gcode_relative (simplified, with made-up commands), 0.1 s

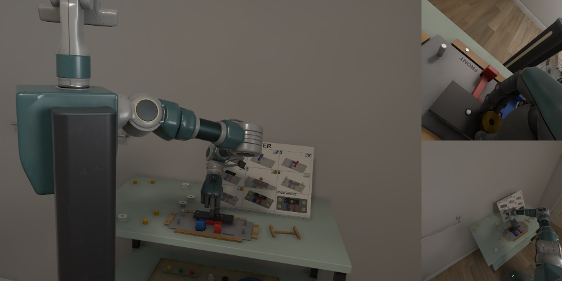R 237 -519 907, 0 -1 -100, -83 56 -1, 25, tips 15 21 125, 24 59 126, 6 63 126, -10 41 66, -21 39 60. Base. Camera -828 109 1478, 85 -47 -23, -47 -88 7

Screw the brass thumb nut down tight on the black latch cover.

G91 G1 X0.9 Y0.0 Z-0.6 A0.0 B-0.2 C-10.9 S6.3
M100 (thumb) 1.0 7.1 -2.0
M100 (index) 0.2 -3.5 -0.9
M100 (middle) 0.0 -3.2 -0.7
M100 (ring) 0.1 -0.3 -2.9
M100 (little) 0.0 0.0 -2.0
